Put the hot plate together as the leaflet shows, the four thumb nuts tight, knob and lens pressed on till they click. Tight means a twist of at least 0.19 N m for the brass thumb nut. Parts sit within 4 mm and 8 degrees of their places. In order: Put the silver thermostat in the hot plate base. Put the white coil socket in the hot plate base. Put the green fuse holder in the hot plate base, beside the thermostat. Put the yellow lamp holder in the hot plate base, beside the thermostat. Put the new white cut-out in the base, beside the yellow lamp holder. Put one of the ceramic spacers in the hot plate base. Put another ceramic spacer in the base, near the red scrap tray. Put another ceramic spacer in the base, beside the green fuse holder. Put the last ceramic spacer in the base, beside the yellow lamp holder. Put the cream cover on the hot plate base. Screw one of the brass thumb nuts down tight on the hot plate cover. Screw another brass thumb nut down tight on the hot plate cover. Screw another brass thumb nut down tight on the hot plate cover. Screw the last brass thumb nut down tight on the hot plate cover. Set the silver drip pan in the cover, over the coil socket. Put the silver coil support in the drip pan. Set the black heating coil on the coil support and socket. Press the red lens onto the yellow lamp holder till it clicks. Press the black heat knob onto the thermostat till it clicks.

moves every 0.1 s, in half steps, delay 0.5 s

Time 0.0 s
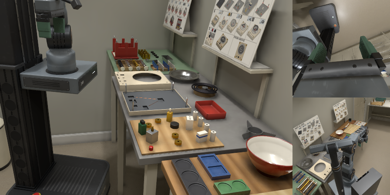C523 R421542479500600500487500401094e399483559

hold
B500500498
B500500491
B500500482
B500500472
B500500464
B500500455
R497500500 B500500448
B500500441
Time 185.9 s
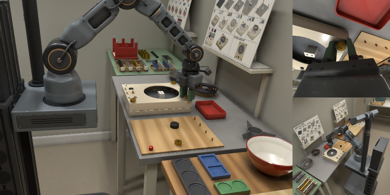C523 R547608509499600501575501434031e481508494

R500500500500472500500
hold
hold
hold
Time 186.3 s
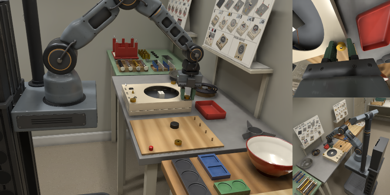C523 R547608508499600500599501513031e481508494

R500500500499510498500
R500500500499548498500
R500500500500590500500
R500500500502612499500
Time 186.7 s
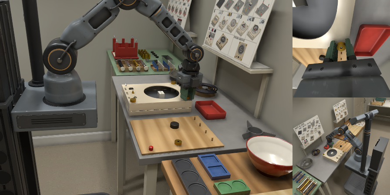C523 R547608508499600500590501544024e482508494

R500500500502618499500
R500500500500618500500
R500498500500618500500
R500498500501618502500
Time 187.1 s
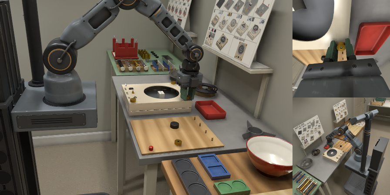C523 R547608508499600499595501530024e481508494

R500498500501618502500
R500498500500618500500
R500498500500618500500
R500498500500618500500
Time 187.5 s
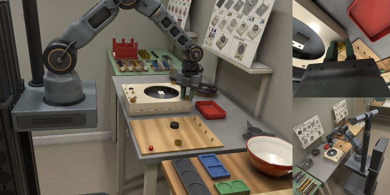C523 R547608508500600500586500450024e481507494

R500498500500618500500
R502498499500616500500
R502498499500616500500
R502498499500618500500
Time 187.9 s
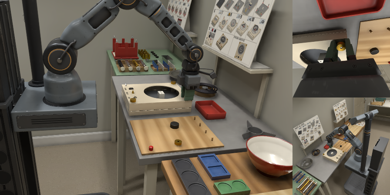C523 R547608509500600500518500402024e481507494

R502498499500618500500
R500498500500618500500
R500498500500618500500
R500498500500618500500
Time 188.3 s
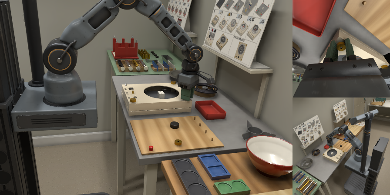C523 R547608509500600500438500422024e481507494

R502498499500618500500
R502498499500618500500
R502498499500610500500
R500498500500570500500
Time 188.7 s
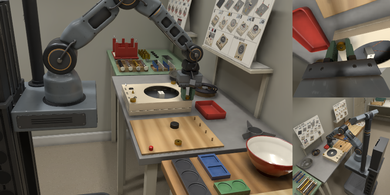C523 R547608509500600500400500496024e481507494

hold
R500498500500504500500
hold
hold
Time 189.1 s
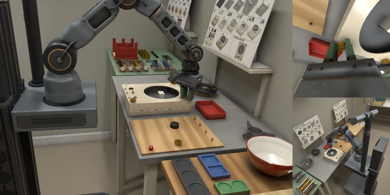C523 R547608509500600500431500573024e481508494

hold
hold
hold
R502496499
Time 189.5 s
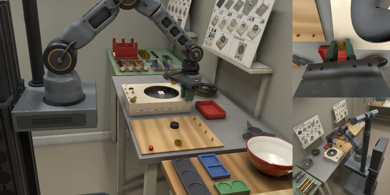C523 R547608509500600499457500590024e481508494

hold
hold
R502496499500500500514
R500496500500500500507
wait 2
R500500500500474500500
R500500500500430500500
R500500500500396500500
R500500500500384500500
R500500500500382500500
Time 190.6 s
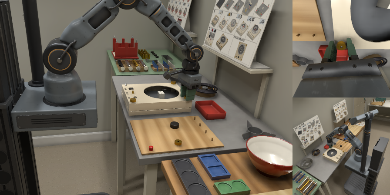C523 R547607509500600499457501590031e481507494

R499500498500382500500
R499500498500382500500
R500500500500382500500
R500500500500382500500
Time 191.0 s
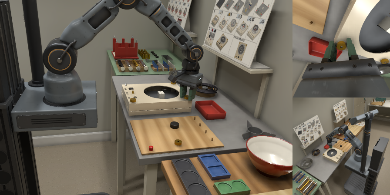C523 R547607509500600499417500555031e481507494

R500500500500382500500
R500500500500384500500
R500500500500384500500
R500500500500382500500
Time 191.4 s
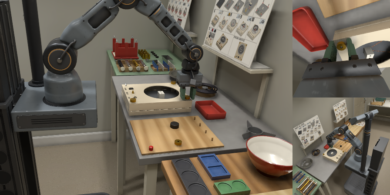C523 R547607508500600500404500473031e481507494

R500500500500382500500
R500500500500382500500
R500500500500382500500
R500500500500382500500
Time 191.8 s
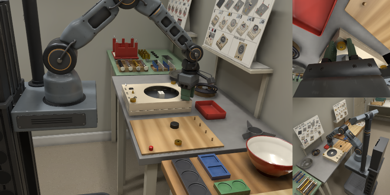C523 R547607509500600500457500410031e481507494

R500500500500382500500
R500500500499382498500
R500500500499384498500
R500500500500384500500
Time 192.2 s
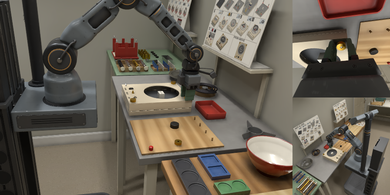C523 R547607509500600501541501409031e481507494

R500500500500382500500
R499500498500408500469
R499500498500454500500
hold
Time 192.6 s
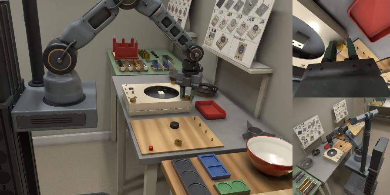C523 R547607509500600500596500471031e481507494

hold
R500498500500500500500
R500498500
R500498500500526500500
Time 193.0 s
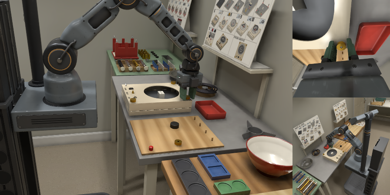C523 R547607508499600500591501541031e481507494

R500498500500572500500
R500498500500604500500
R500498500500616500500
R500498500500618500500
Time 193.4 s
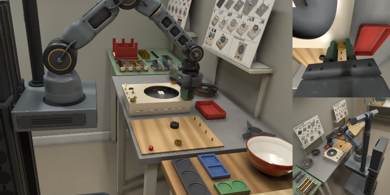C523 R547607508499600500590501543024e481507494

R500498500500618500500
R501498502500618500500
R500498500500618500500
R500498500500616500500
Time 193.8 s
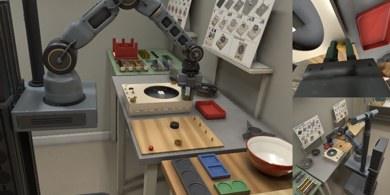C523 R547607508500600500600500490024e481507494

R502498499500616500500
R502498499500618500500
R502498499502618499500
R502498499502618499500
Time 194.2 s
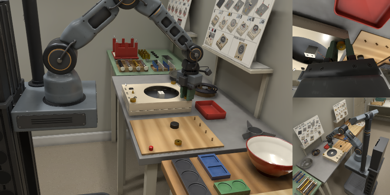C523 R546607508500600500557500418024e481507494

R502498499500618500500
R502498499500618500500
R502498499500618500500
R502498499500618500500
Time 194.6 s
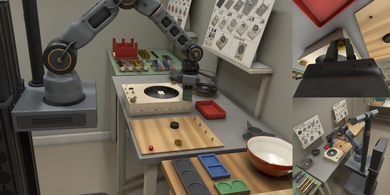C523 R546607509500600500476500403024e481507494

R502498499500618500500
R502498499500618500500
R502498499500618500500
R500498500500618500500
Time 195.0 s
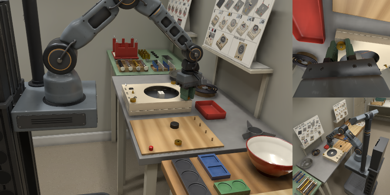C523 R547608509500600500411500455024e481507494

R502498499499618498500
R502498499499592498500
R502498499500548500500
hold
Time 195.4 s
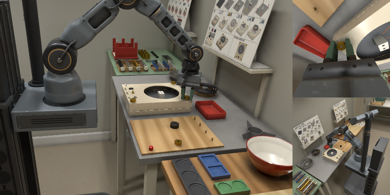C523 R547607508500600500407500538024e481507494

hold
R502500499499500498507
hold
hold
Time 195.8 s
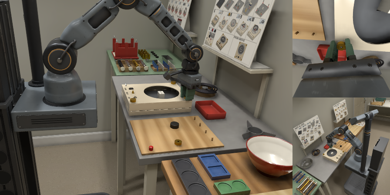C523 R547607508500600499455501589024e481507494

hold
R498500501500492500500
R498500501500456500500
R500500500500416500500
R500500500500396500500
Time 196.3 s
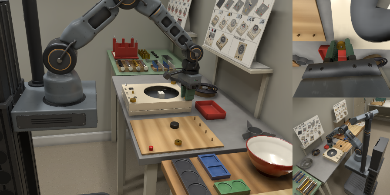C523 R547607509500600499457501590023e481507494

R499500498500394500500
R500500500500392500500
R500500500500392500500
R500500500500392500500
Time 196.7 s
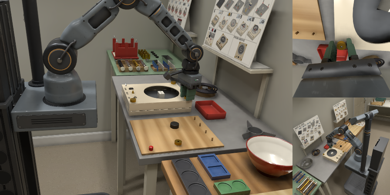C523 R547607509500600499446501584031e481507494

R500500500500400500469
R500500500500436500500
R500500500500476500500
hold
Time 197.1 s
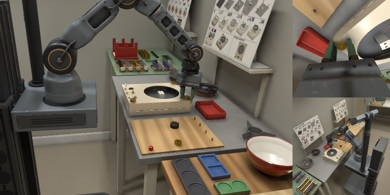C523 R547607508501600500403501523031e481507494

hold
hold
R500500500500506500500
R500500500500534500500
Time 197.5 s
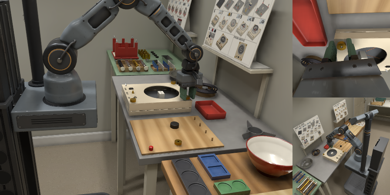C523 R547607509501600500409501458031e481507494

R500500500500558500500
R500500500500548500500
hold
hold
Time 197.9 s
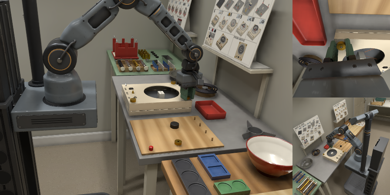C523 R547607508501600500410501457023e481507494

hold
hold
hold
hold
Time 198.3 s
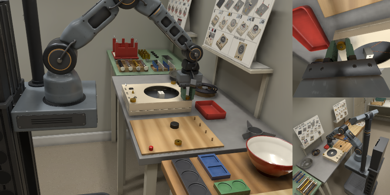C523 R547607508501600500401501484024e481507494

hold
R500502500500534500500
R500502500500562500500
R500500500500548500500
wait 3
R500500500500534500500
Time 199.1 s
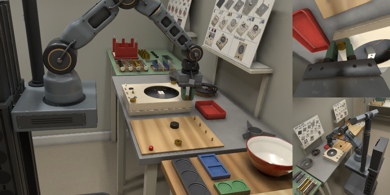C523 R547607508501600500400501494024e481507494

R500500500500562500500
R500500500500550500500
R502500499500520500500
hold
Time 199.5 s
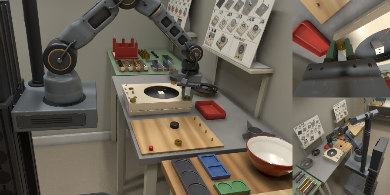C523 R547607508500600499401500515022e481507494

hold
R500500500500502500514
R500500500500502500508
hold
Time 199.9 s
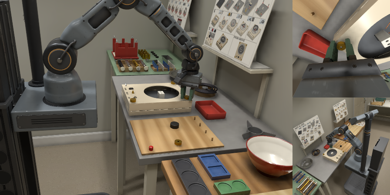C523 R547607508500600499409500542024e481507494

hold
hold
hold
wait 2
R500486500
